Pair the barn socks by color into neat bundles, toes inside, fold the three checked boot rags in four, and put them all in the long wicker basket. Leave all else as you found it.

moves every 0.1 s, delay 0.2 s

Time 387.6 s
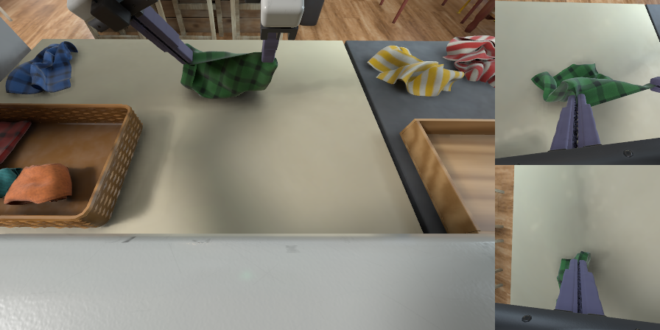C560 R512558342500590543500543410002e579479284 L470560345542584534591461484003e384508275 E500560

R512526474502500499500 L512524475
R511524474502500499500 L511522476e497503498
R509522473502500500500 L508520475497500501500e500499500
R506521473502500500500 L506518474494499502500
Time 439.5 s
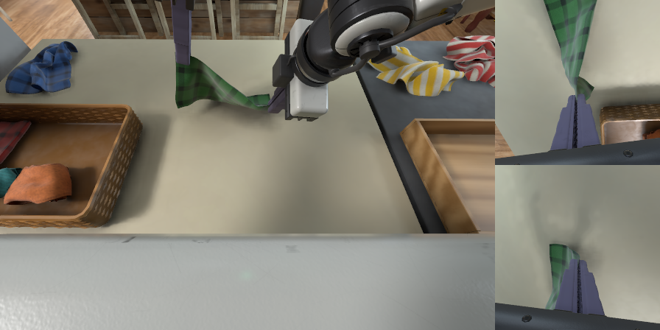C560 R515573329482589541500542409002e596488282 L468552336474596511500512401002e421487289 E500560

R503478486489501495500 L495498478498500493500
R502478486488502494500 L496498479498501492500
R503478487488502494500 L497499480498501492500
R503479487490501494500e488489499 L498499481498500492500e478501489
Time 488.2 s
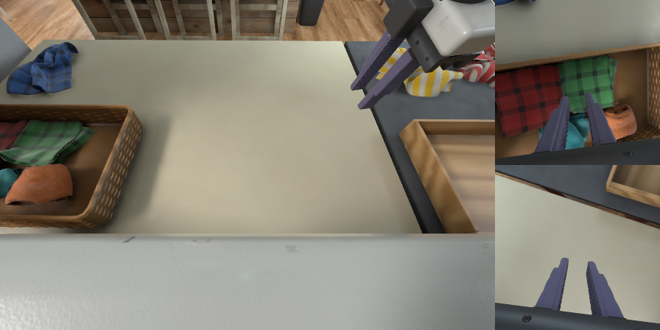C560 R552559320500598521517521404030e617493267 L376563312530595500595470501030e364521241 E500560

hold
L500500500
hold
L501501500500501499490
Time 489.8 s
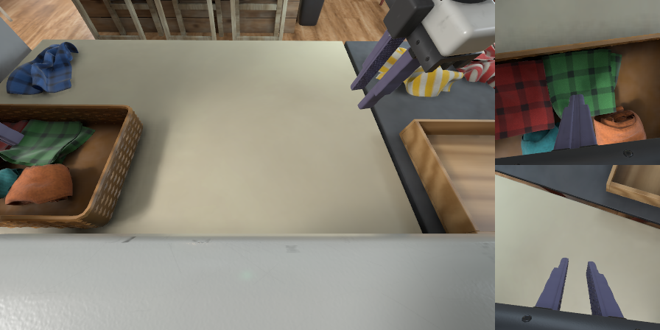C560 R552559320500598521517521404030e617493267 L383578308524597500597476500000e363526234 E500560

L493507492
L492507492
L493506493
L494505495
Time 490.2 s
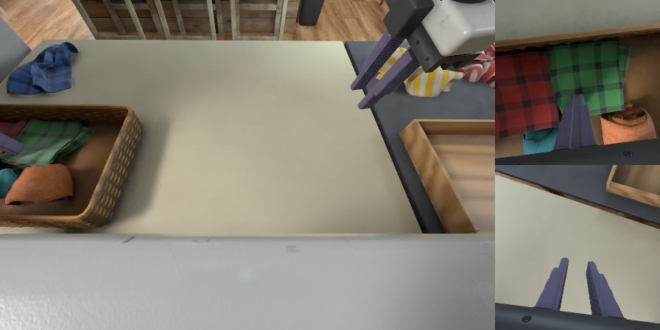C560 R552559320500598521517521404030e617493267 L381582304524597500597476500000e363528230 E500560

L497503497
hold
L499495499
L497490499
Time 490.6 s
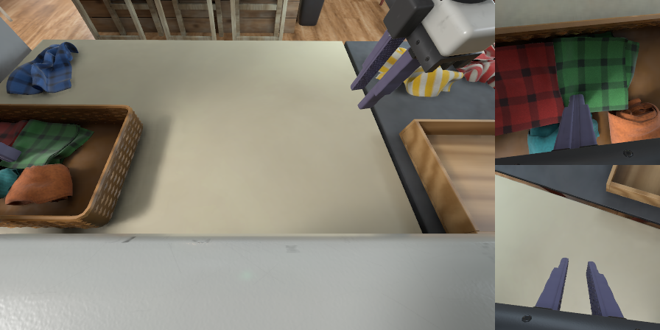C560 R552559320500598521517521404030e617493267 L379583302524597500597476500000e363528228 E500560

L497486499
L498483501500500500510
L498477507502500501500
L498471514505499502520
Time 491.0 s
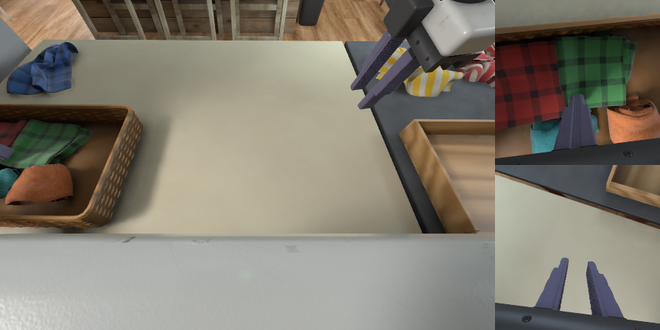C560 R552559320500598521517521404030e617493267 L378579302524597500597476500000e363528228 E500560

L499466520507499502500
L499465524507499502530
L499470522506499503500
L499477518506499503500
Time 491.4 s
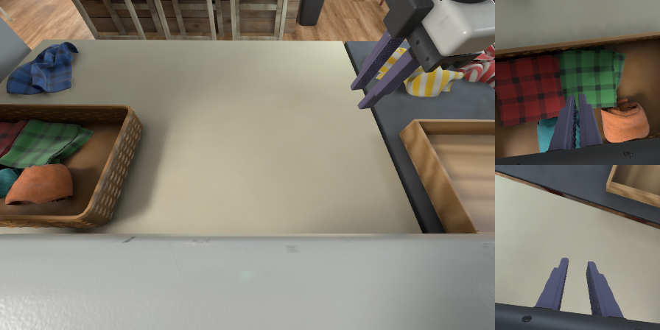C560 R552559320500598521517521404030e617493267 L377565309521597508598479499027e363525234 E500560

L500487510
L500496503502500500500
hold
hold
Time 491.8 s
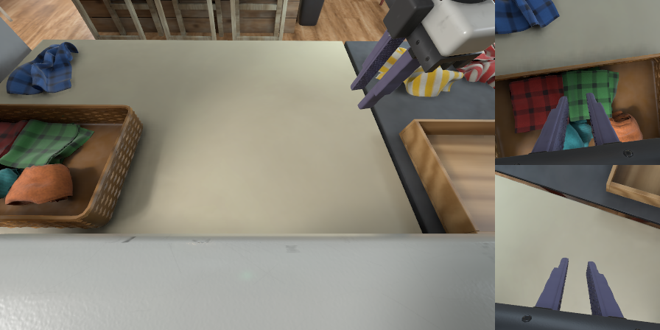C560 R552559320500598521517521404030e617493267 L377557315518597515598482499030e364523237 E500560

L503501500497493500500
L505501500494486500503
L508502500493484500500
L510502500493484499504
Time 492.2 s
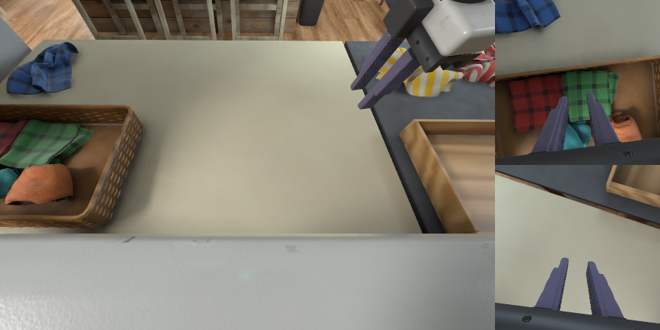C560 R552559320500598521517521404030e617493267 L378557315517598514598482507030e364523238 E500560

L511502500493484499500
L511503500493484499500
L513503500494483500500
L515504501496483502500
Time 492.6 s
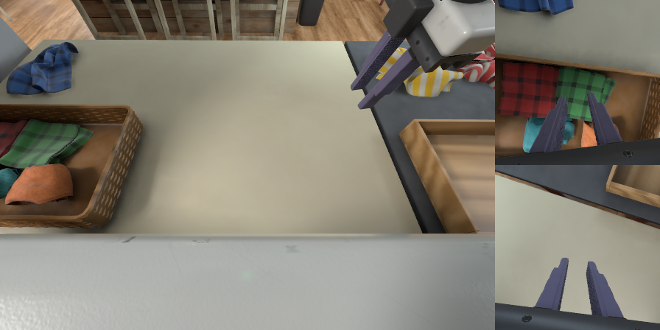C560 R552559320500598521517521404030e617493267 L382558315516598507593483532034e365521242 E500560

L517504501497483502503
L518504501498482502500
L518504501498482502500
L518504501497482502500
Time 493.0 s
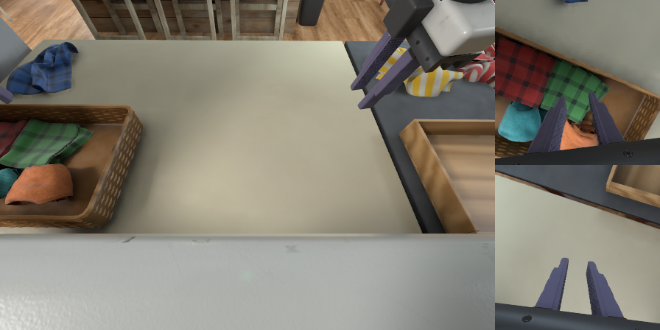C560 R552559320500598521517521404030e617493267 L389560315512599505581487557037e365521244 E500560

L518505502497482502500
L518505502497482502503
L517505501497482502500e504494510
L516506501497482502500e503495508
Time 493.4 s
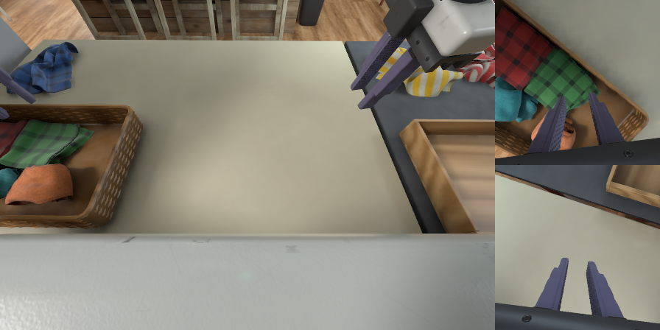C560 R552559320500598521517521404030e617493267 L397562316507600503563493577040e366520248 E500560

L513506501498482501500e503498508
L511508500499483501500e502499505
L511510500499484501500
L511510501499485501500
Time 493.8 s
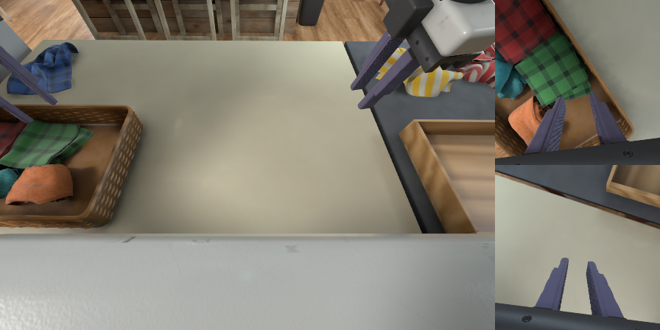C560 R552559320500598521517521404030e617493267 L403565316504600501540498592040e368518252 E500560

L510510501499485502500
L508509500500484502500
L507508500500484501500
L505506500499485501500
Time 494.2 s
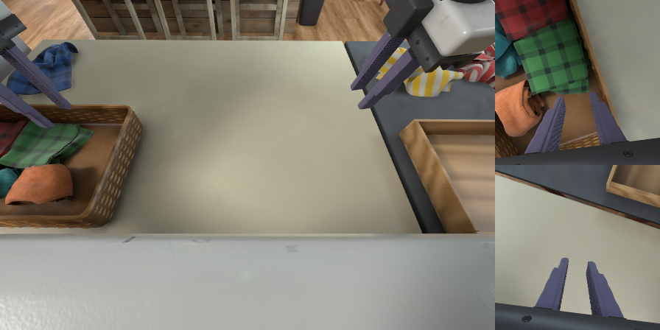C560 R552559320500598521517521404030e617493267 L408569317501600500517500599040e369518254 E500560

L503503500499491501500
hold
L500500500
hold
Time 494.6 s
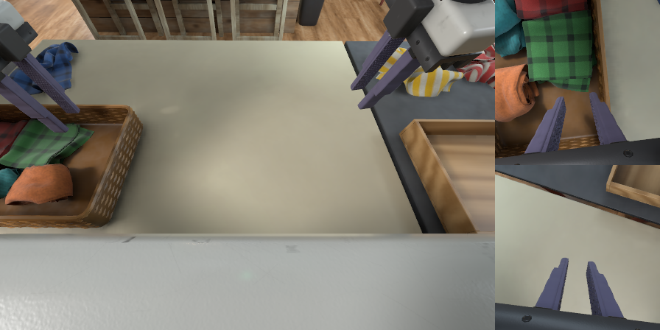C560 R552559320500598521517521404030e617493267 L409571317499600499499501600040e369518256 E500560

L499501500500501500497
L498505500500505500500
L497511499500510499500
L496517499500512499500
L494519499500512500496
